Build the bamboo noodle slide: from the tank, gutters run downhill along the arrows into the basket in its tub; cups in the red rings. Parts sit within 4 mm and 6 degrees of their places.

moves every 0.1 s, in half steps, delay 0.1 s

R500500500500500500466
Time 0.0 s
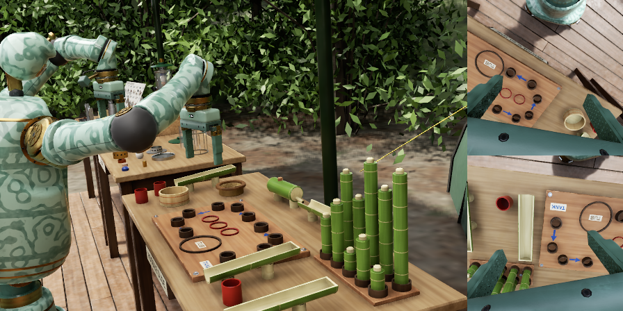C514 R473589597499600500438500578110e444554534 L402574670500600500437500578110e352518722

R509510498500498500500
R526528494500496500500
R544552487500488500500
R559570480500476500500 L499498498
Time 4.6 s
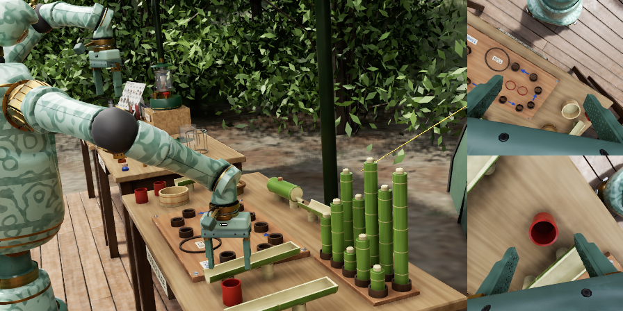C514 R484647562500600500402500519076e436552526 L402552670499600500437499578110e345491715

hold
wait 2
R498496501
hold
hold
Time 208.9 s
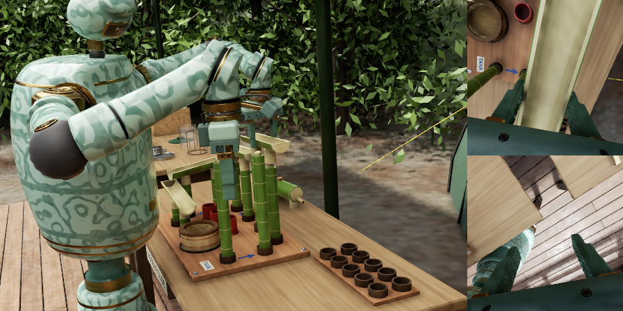C514 R491578491500600500498500400070e427547467 L511595648499600502595500533053e481530712

L500516500
L500508500
hold
hold
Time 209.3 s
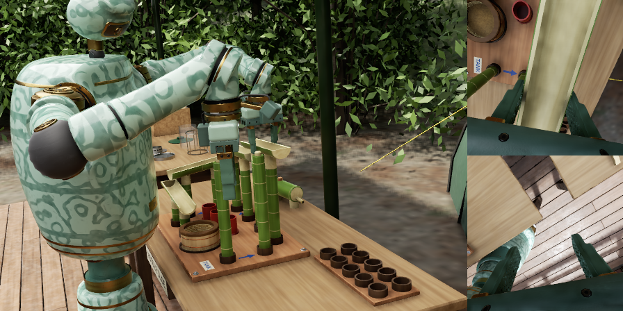C514 R490578491500600500498500400070e427547467 L511598648500600502595500533053e481530712

hold
L500504503500500500517
hold
hold
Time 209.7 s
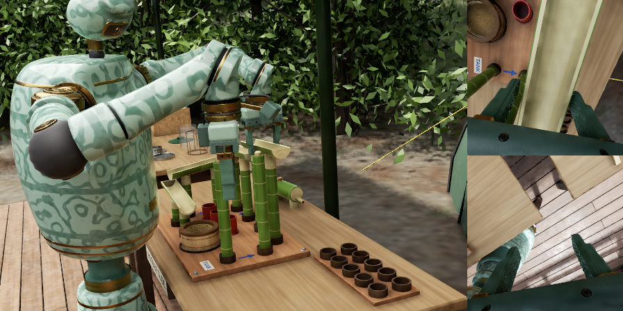C514 R491578491500600500498500400070e427547467 L512599648500600501595500532070e481531712

hold
L500484500
L500462500
L501438507
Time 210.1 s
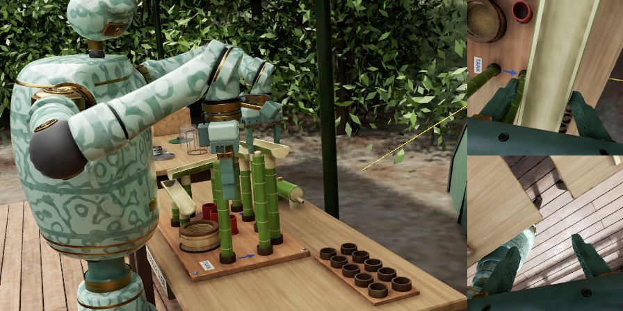C514 R491578491500600500498500400070e427547467 L512595648500600502595500533070e481529712

L504418520
L510420546500500500496
L518442581500498500500
L524472607500496500500
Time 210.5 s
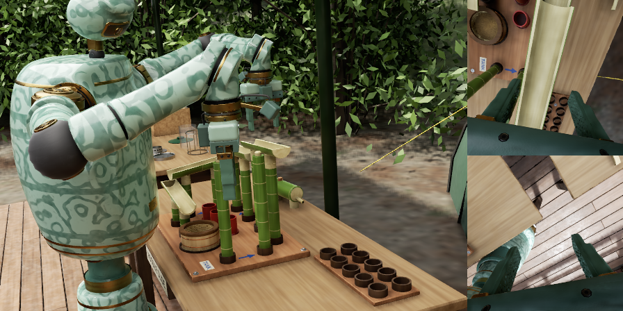C514 R491578491500600500498500400070e427547467 L514579658500600501594499533066e473525718

L526502616501496502500
L526526613501496502500
L525546609502494499500
L524562605502494499500
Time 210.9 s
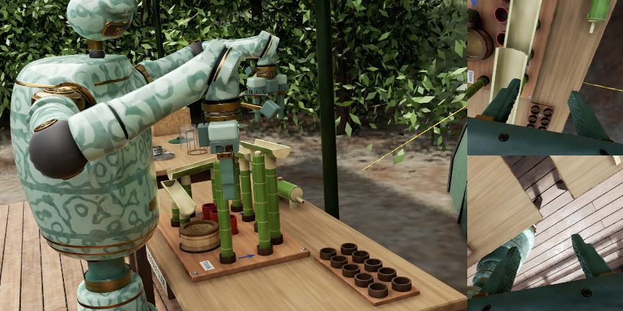C514 R491578491500600500498500400070e427547467 L521585685500600501593500537066e463533727

L522570599500496500500
L522576596502496499500
L523578593502494499500
L523578593502494499500
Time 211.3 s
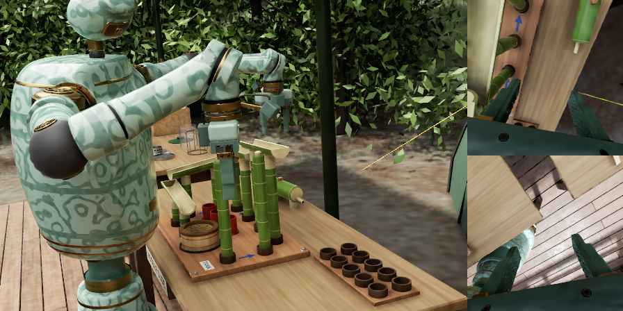C514 R491578491500600500498500400070e427547467 L526601705499600500591500540066e459540731

L525580593502496499500
L527580589502496499500e513512494
L529582588502496499500
L526584578502496499500
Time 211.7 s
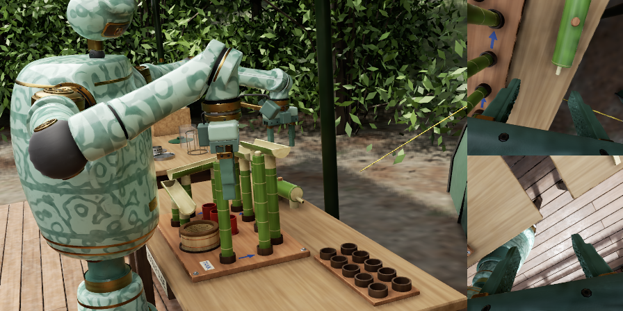C514 R491578491500600500498500400070e427547467 L531616722499600500590501543066e461543730

L520590561502496499500
L515584543
L506570523
L502548512
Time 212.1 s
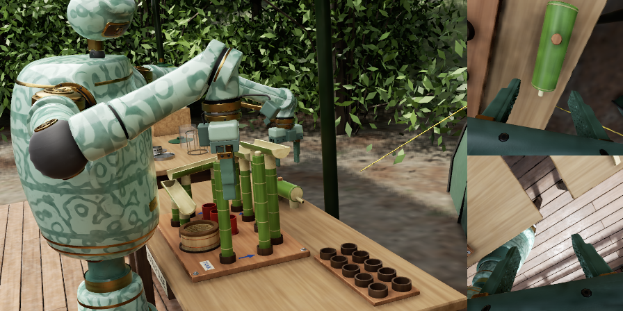C514 R491578491500600500498500400070e427547467 L534634732499600500590501545066e468550725

L500522503
hold
L500500500
hold
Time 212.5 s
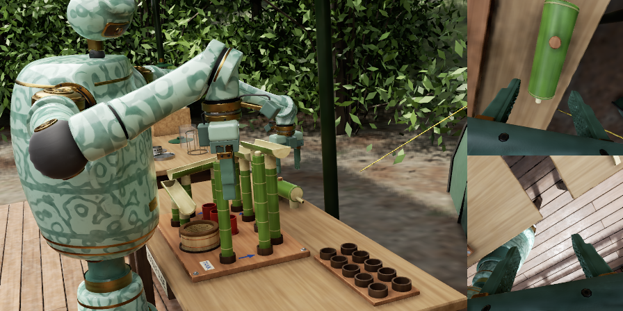C514 R491578491500600500498500400070e427547467 L534637732500600500590500544066e469551724

hold
hold
hold
hold
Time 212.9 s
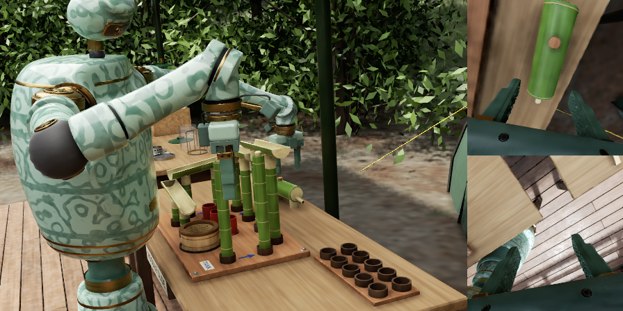C514 R491578491500600500498500400070e427547467 L534637732500600501590500544066e469551724

hold
hold
hold
hold
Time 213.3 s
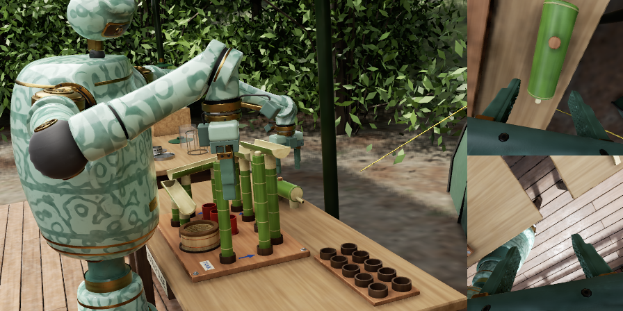C514 R491578491500600500498500400070e427547467 L534637732500600501590500544066e469551724

hold
L497502503
L489512522
L481528539
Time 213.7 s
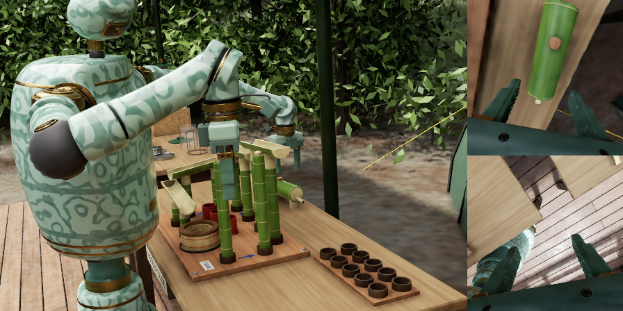C514 R491578491500600500498500400070e427547467 L533638734500600501590500544066e469552725

L481552537500498500500
L486572527
L494572515e521540475
L498560504e522534474
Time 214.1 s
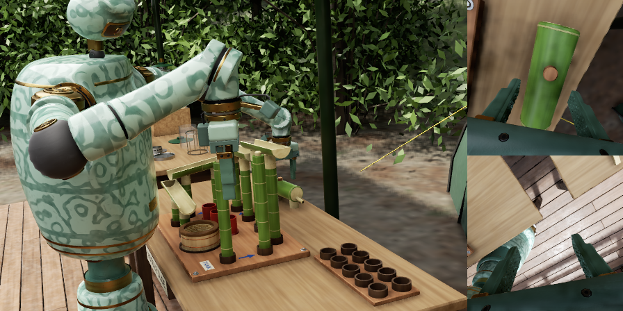C514 R491578491500600500498500400070e427547467 L530652740499600500589500545066e471559721

L500546500
L500534500502500499460
L500518500500500497460
L498504501500500500460
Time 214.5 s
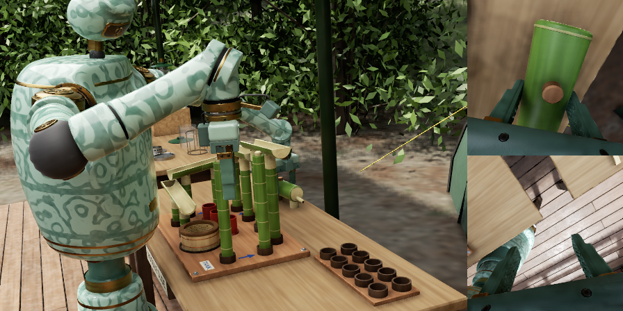C514 R490578491500600500498500400070e427547467 L531659740500600501589499545055e474564718

L498504501500500500490
L498502501500500500490
L497488500500500500490
L499468498
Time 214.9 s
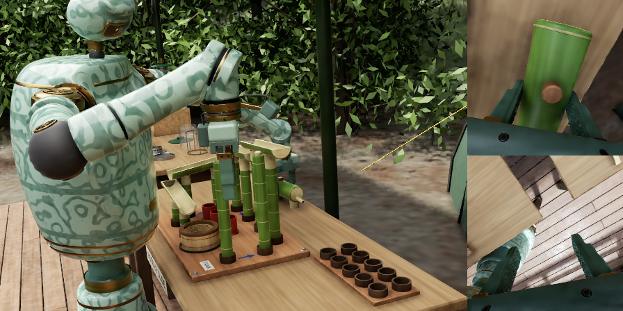C514 R491578491500600500498500400070e427547467 L530658740500600501589499545055e473563719

L499442498
L496422493498500501500
L494404484
L492394475
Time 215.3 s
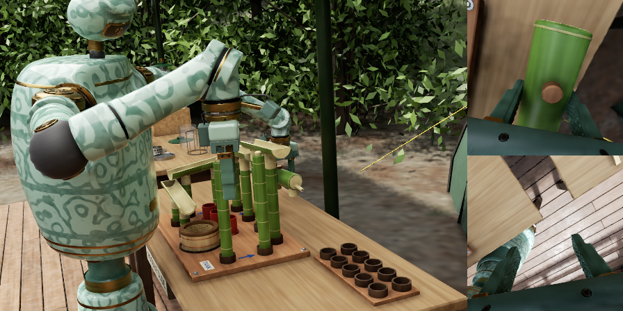C514 R491578491500600500498500400070e427547467 L530642738500600501589499545055e467553726

L489388462498496501500
L486388449498490501500e459458526
L482394434500476500500
L479402424498464501500
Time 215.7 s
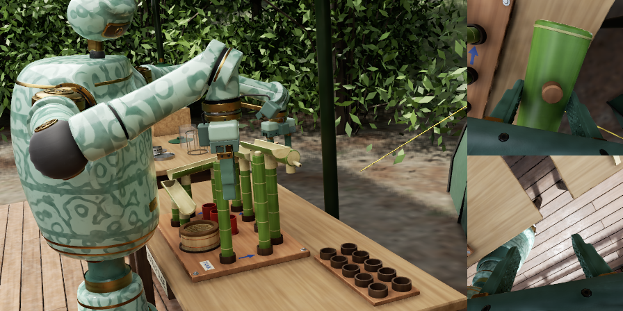C514 R491578491500600500498500400070e427547467 L527619728501600501585499553055e457545732

L475406417498456501500
L471412412498452501500
L464416410498450501500
L460418411498450501500
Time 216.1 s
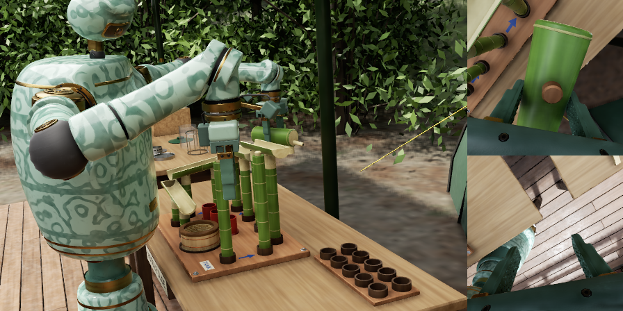C514 R491578491500600500498500400070e427547467 L521600710501600501561499579055e452542734

L453422412498450501500
L448422413498452501500
L444426414497452503500
L440430412497450503500e511468491
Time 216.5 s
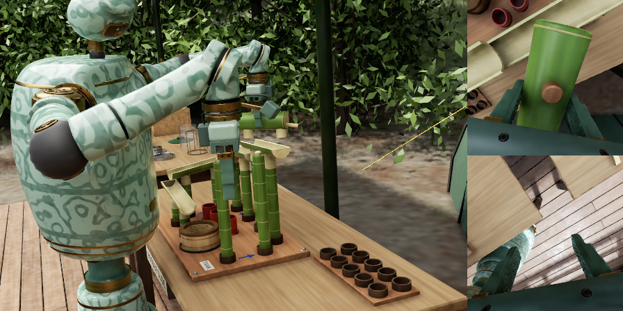C514 R491578491500600500498500400070e427547467 L510583691501600501528499596055e452539734

L436434410500450503500e517460489
L435440409500452503500e523450481
L435448403498452501500
L435456400498452501500
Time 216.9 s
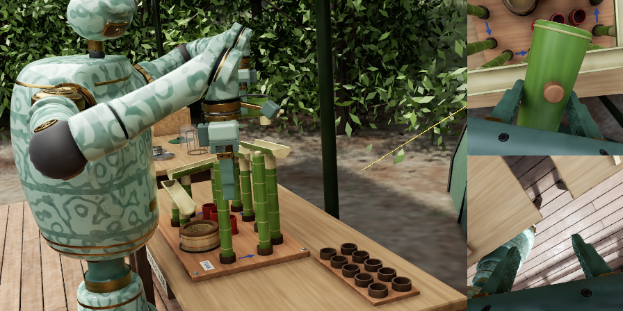C514 R491578491500600500498500400070e427548467 L495569668501600501487499599055e457528730

L437466396498458501500
L444476395498468501500
L457488401498480501500
L474500412
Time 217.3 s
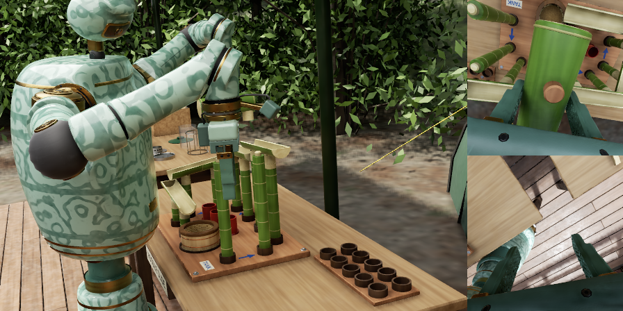C514 R491578491500600500498500400070e427547467 L486566650501600502468499595055e466513719

L492508434
L502510452
L502506475
hold
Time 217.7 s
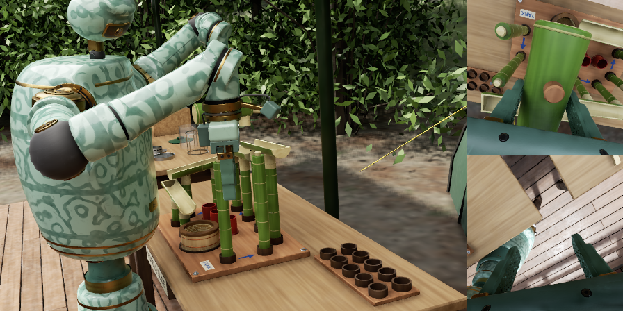C514 R491578491500600500498500400070e427548467 L485568639500600501467499594055e473509710

L499498498
hold
L500500497
L507502481
